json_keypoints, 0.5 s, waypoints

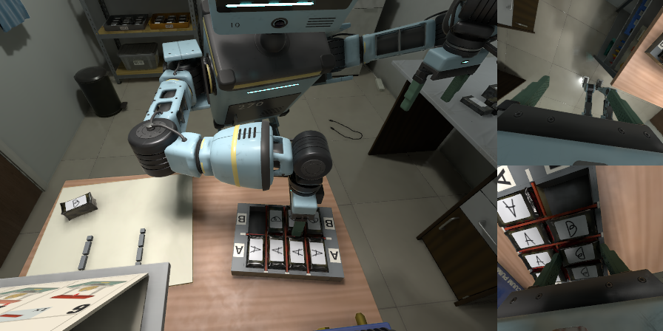R 555 -70 52, 7 -3 -100, -94 35 -7, 72. L 449 293 248, 0 0 -100, 0 -100 0, 110. Base. Camera 810 -266 595, -63 19 -76, 29 96 0
{"right": {"points": [547.0, -66.7, 172.0, 598.5, -86.1, 55.8, 512.0, -54.1, 48.9]}, "left": {"points": [448.8, 293.4, 368.5, 448.8, 228.4, 248.5, 448.7, 358.4, 248.5]}, "base": [0.0, 0.0, 0.000]}

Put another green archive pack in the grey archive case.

{"right": {"points": [547.4, -66.6, 172.0, 604.7, -88.2, 56.2, 506.4, -51.8, 48.4]}, "left": {"points": [448.8, 293.6, 368.4, 448.8, 228.5, 248.4, 448.8, 358.5, 248.4]}, "base": [-0.1, -0.2, 0.000]}
